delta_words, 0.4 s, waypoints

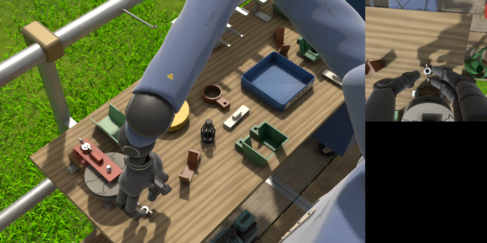R -93 1016 550, -1 100 0, -70 -1 -71, 26, tips 0 -25 176, 15 23 178, -15 23 178. Camera 1066, 0 79 62, 100 0 0

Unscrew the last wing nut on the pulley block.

R left 32 up 82 away 15 tipaway 0 open 7t500496500i500505500m500504500
